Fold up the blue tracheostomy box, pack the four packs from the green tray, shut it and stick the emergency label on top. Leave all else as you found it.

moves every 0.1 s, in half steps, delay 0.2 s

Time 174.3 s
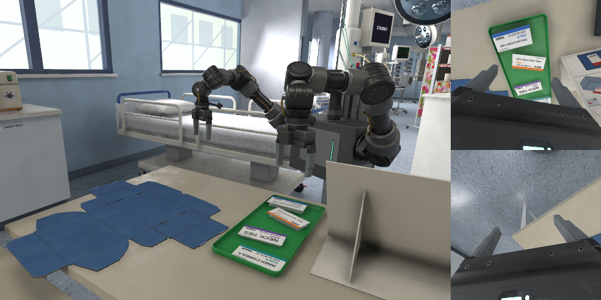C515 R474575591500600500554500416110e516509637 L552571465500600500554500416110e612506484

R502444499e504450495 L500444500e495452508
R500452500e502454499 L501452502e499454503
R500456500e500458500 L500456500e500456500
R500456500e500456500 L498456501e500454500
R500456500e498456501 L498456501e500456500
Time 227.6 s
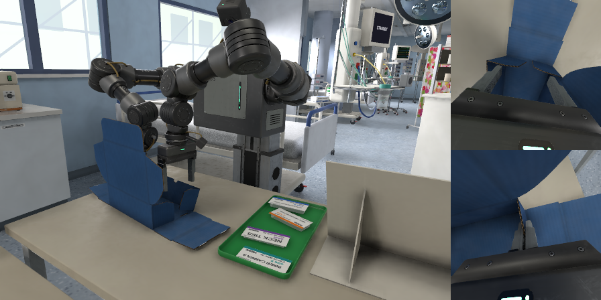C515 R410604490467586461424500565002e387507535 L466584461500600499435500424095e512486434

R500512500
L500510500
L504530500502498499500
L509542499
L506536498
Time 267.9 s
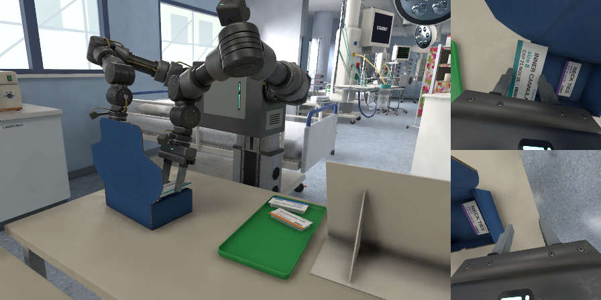C515 R397579519489598487423500564052e372484571 L458585459482596477422500563051e509488435

L414502569e422506571
L416510568e428516572
L422532564
L435556554
L458582534
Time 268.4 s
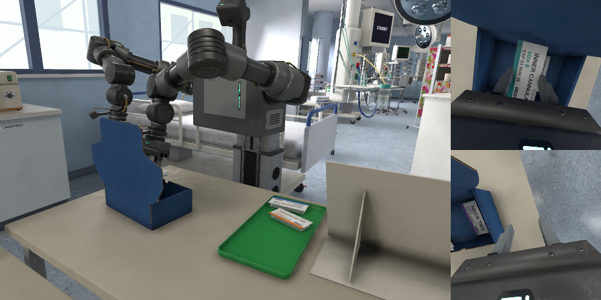C515 R397579519489598487423500564052e372484571 L437586476482596477422500563051e488490453

L484596515
L498580501
L503554498
L502526499
L502512499500500500514
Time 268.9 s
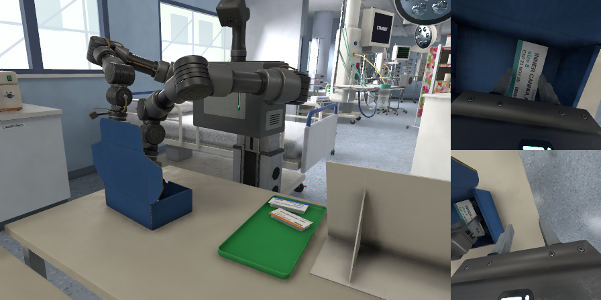C515 R397579519489598487423500564052e372484572 L429605483482596477422500563051e478505462

L500504500500500500512
hold
hold
L502492499
L503448498
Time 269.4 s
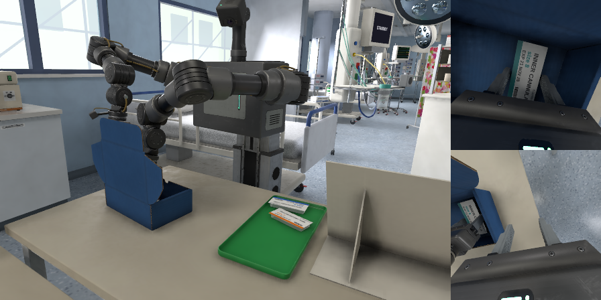C515 R397579519489598487423500564052e372484572 L429608482482596477422500563063e477508462

L509404492e517422489
L532392472
L563416450
L588448429
L599478417
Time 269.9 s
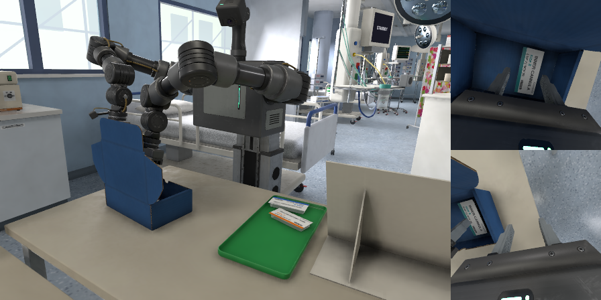C515 R397579519489598487423500564052e372484572 L433591479482596477422500563063e481496459

L604496414502494499500
L604502414502484499503e591488427
L605504419502462499500
L607504422502442499504
L609504425503430498500
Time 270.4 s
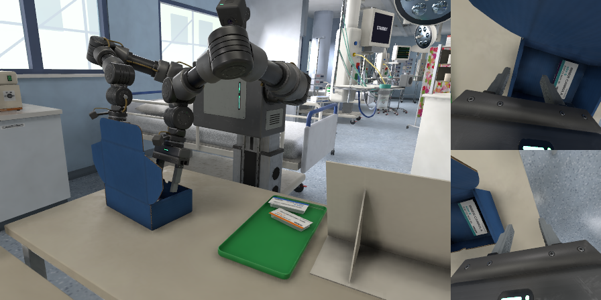C515 R397579519489598487423500564052e372484572 L458587459483596477418499557065e503489439

L613506425503426498500
L615508431503426498500e584502460
L618508436502428499503e585500467
L620508442502428499500
L621510448503428498500
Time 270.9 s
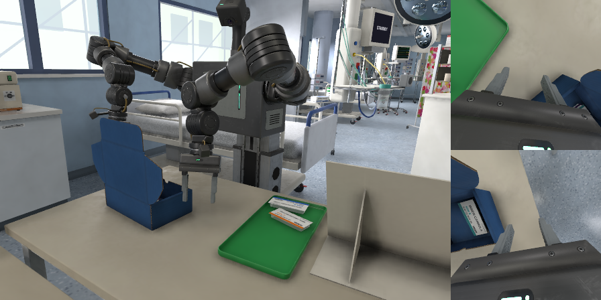C515 R397579519489598487423500564052e372484572 L486588441499597474400499500070e523489427

L621512448503428498500
L615510450503432498500
L575506469502456499500
L532502487499482498503
L502500499499498498500
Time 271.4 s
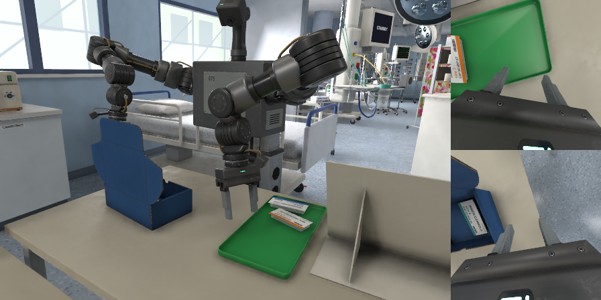C515 R397579519489598487423500564052e372484572 L515591428514597481418500443070e549492420

hold
hold
hold
hold
hold
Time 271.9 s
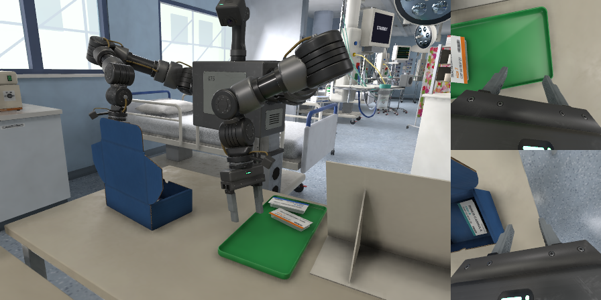C515 R397579519489598487423500564052e372484572 L517591427515597481420501440073e553493419

hold
B499500500
B492500503
B478500507
B462500512
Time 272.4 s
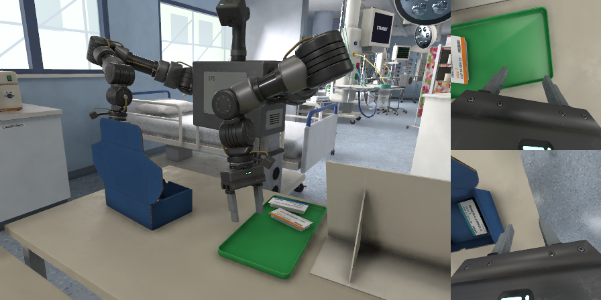C515 R397579519489598487423500564052e372484572 L517591427515597481420501441073e553493419

B451499516
B444499519
B443499518
B447499515
B459499513
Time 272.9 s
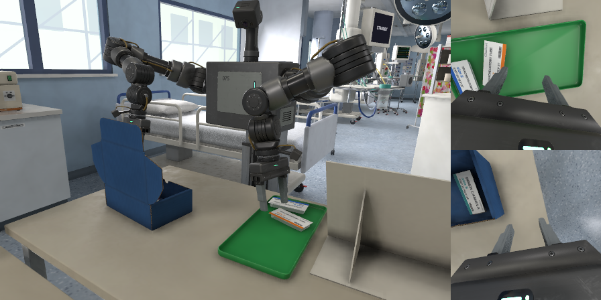C515 R415578531489598486420500560052e385484580 L539591445516597482423500436073e573493437

B472500508
B487500503
hold
hold
hold
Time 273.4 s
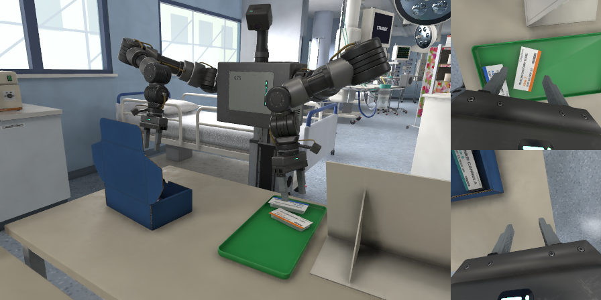C515 R426578540489598486418500557052e397484590 L553591459516597482425500434073e590493454

hold
hold
L498524501497500499497
L496550498495500496500
L495564496494500494500
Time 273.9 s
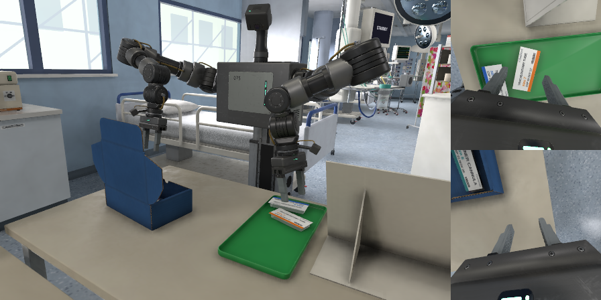C515 R426578539490598486418500557052e396484590 L553591458516597482425500434073e590493454

L496560498495500496500
L498548501496500498500
L501538502
L500532500
L500528500
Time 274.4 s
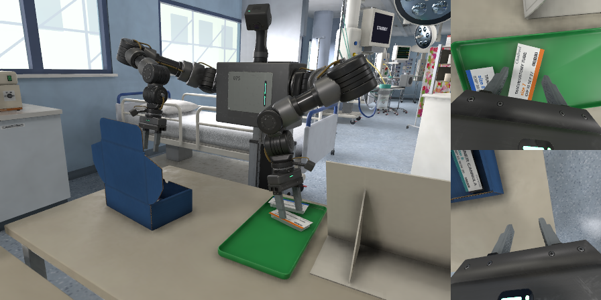C515 R426579539490598486418500557052e396484589 L552605458520596478425501434070e582503452

L500518500
hold
hold
L500498500500500500470
L500500500
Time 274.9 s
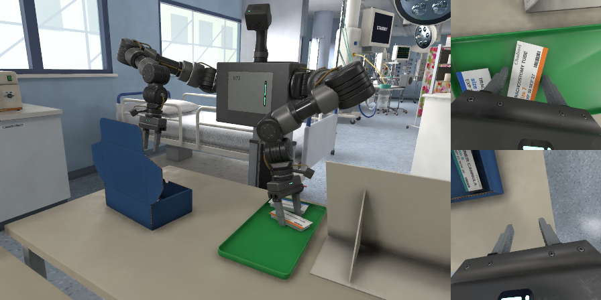C515 R426579539490598486418500557052e396484589 L552610458520596478425500434070e581507452

hold
hold
hold
hold
L500498500
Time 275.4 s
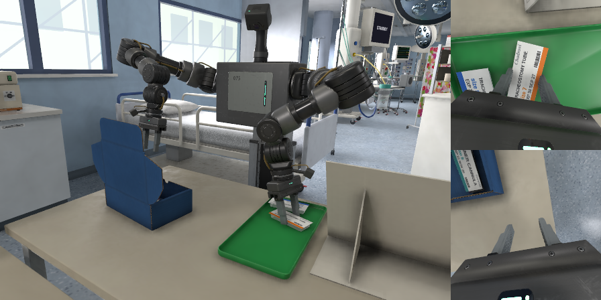C515 R426579539490598486418500557052e397484590 L552610458520596478425500434051e581507452

L500488500
L500472500
L500444500e509452503
L500424500e504428509
L499440503e501440509
hold
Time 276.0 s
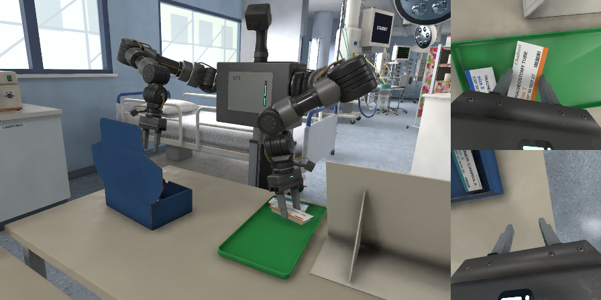C515 R426579539490598486418500557052e396484589 L552602457519596478425500434051e582503452

hold
hold
L501500497
L474494493498516501500
L427486483498546501500
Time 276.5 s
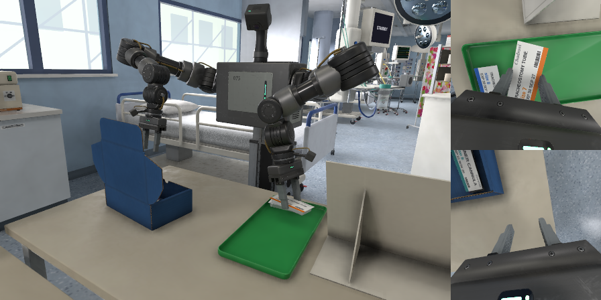C515 R426579539490598486418500557052e396484590 L552597458520596478425500434051e582495453

L387480472500570500500
L371478469500580500500
L371478469500582500500e450482511
L371478469499582503500e451484512
L375476468499582503500
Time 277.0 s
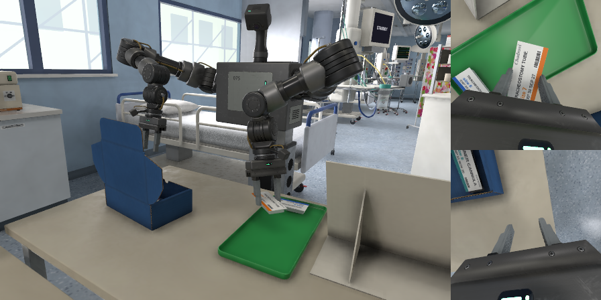C515 R426579539490598486418500557052e397484589 L530593452508596472403501475051e573494454

L372476468499582503500
L373478472498580501500
L370480479498582501500
L369482496498566501500e429494526
L369484515501536502500
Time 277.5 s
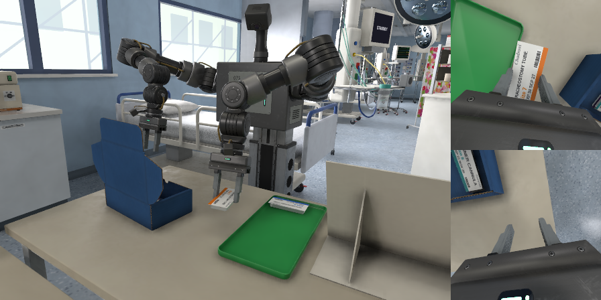C515 R426579539490598486418500557052e397484589 L499588445488596473410501544051e561491457

L376486537
L382490557
L391496570
L393500581498500501500
L405518578
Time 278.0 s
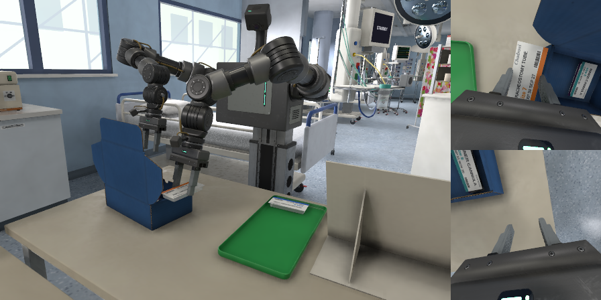C515 R426579539490598486418500557052e397484589 L468585452482596478422500563051e539492467

L412546573
L436580553
L463610528
L490606506
L502576499
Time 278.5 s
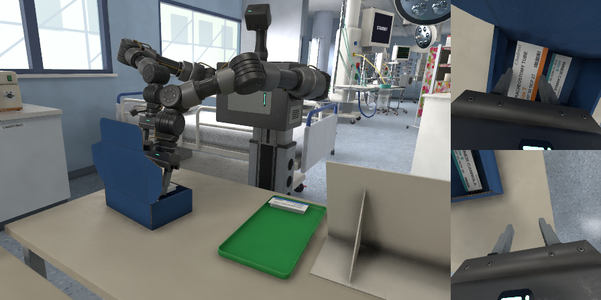C515 R426579539490598486418500557052e397484589 L446595469482596477422501563051e516502483

L503538498
L502518499
L500508500500500500514e496498505
L500502500500500500512e497496502
L502500499
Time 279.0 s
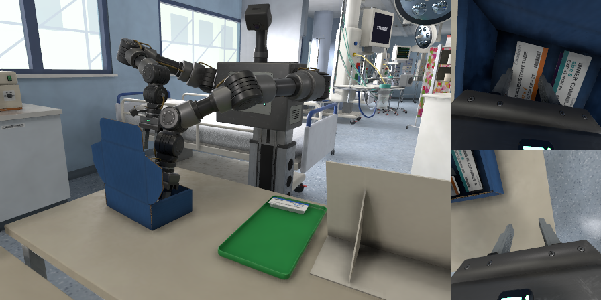C515 R426579539490598486418500557052e397484589 L446610469482596477422500563051e513515486

hold
L502474499
L502424499
L514390489
L537390472
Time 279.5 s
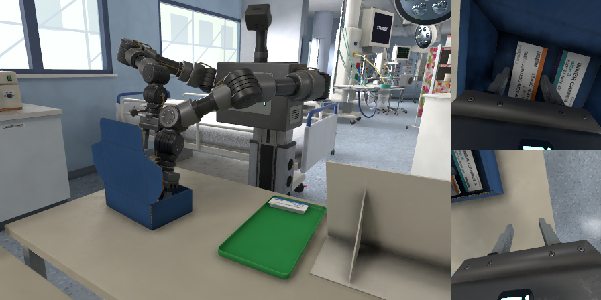C515 R426579539490598486418500557052e397484590 L446607469481596477422500563063e513513486

L563418450
L584454432
L600484426e592468432
L611498432e600474434
L617504453502494499500
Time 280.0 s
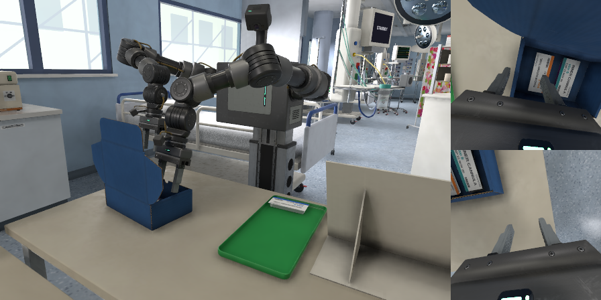C515 R426579539490598486418500557052e396484590 L459587459481595477422500563063e526496476

L625508477502482499500
L626510504502464499500
L624512527503442501500
L618510543503426501500e542494485
L619512552502420499500e530494491
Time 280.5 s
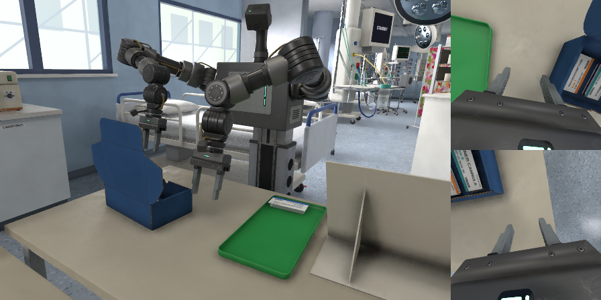C515 R426579539490598486418500557052e396484590 L489588452485596475413499549063e550492461

L618510555503420498500e520500494
L619512557503418498500e523502492
L618512555504418500500e519490497
L618514555503418498500e516482499
L619512557503418498497e523488495
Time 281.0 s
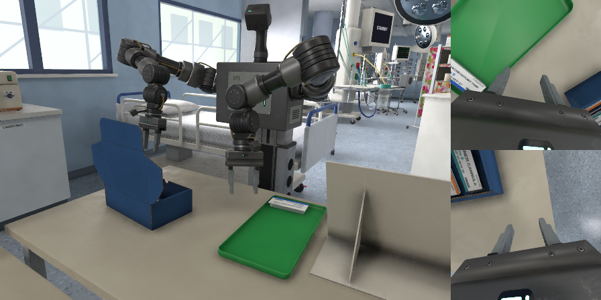C515 R426579539490598486418500557052e396484590 L518591465502596473401498484063e560492458

L617512556503420498500e534502490
L614512553504422500500e546510490
L610512549503426498500
L587508539502440499500
L555506527502462499500
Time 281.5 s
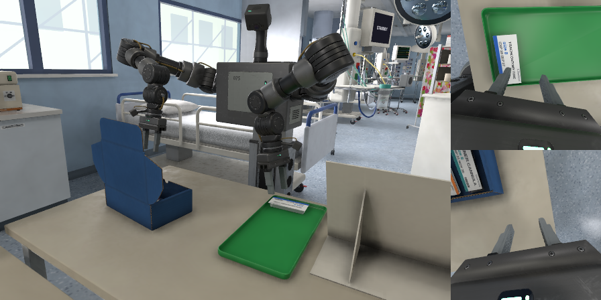C515 R426579539490598486418500557052e396484590 L547594478517597483433499426060e568490456

L522502512502482499500
hold
L501500502
hold
hold
